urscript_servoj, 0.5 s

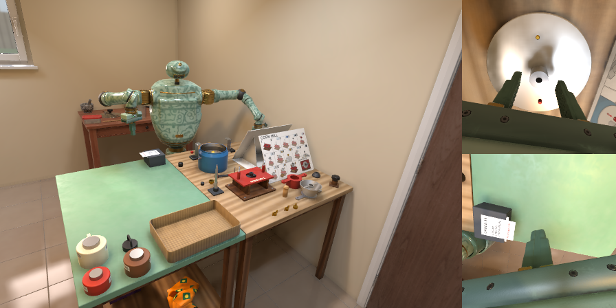R joints 108 53 -85 86 -131 128 -53, 539 -340 268, -1 0 -100, 65 -76 -1, 0. L joints 86 105 -103 99 110 -75 -73, 278 612 49, 0 1 -100, 100 5 0, 55. Torso joints 281. Base. Camera 2074 -362 782, -85 36 -39, 36 93 6
servoj([1.8887, 0.9196, -1.4828, 1.4987, -2.2929, 2.2415, -0.9179]) # right
rq_move(255) # right
servoj([1.5068, 1.8369, -1.8044, 1.7214, 1.9232, -1.3091, -1.2711]) # left
rq_move(128) # left
set_torso([0.281])
set_base([0.000, 0.000, 0.0000])

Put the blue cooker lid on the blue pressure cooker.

servoj([1.4834, 1.7991, -1.8606, 1.6872, 1.8912, -1.2093, -1.2988]) # left
set_base([0.000, 0.000, -0.0003])
